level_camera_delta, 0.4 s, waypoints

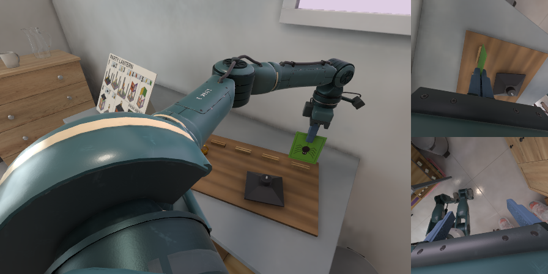R 372 188 -297, 0 100 0, 44 0 -90, 110. L 333 387 511, -1 100 0, -39 -1 -92, 1. Base. Head 64 37. Camera 1330, 0 60 80, 100 0 0

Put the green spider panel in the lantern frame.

R500500500500500499500 L452457516501468500499 B500500500 E499500
